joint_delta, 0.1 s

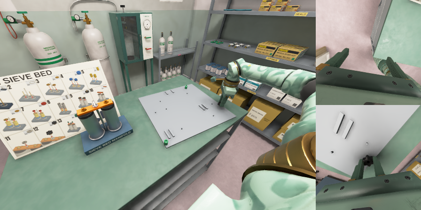R joints 108 89 -108 75 -117 97 -83, 383 -653 34, 0 0 -100, 64 -77 0, 27. L joints 155 74 -126 110 154 -127 78, 409 406 232, 0 0 -100, 0 -100 0, 110. Torso joints 276. Base. Head -34 40. Camera 162 -48 460, 63 -43 -65, -56 -83 0

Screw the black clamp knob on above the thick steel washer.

R515506522528465548493473 L500500500500500500499500 B500500500 E501500
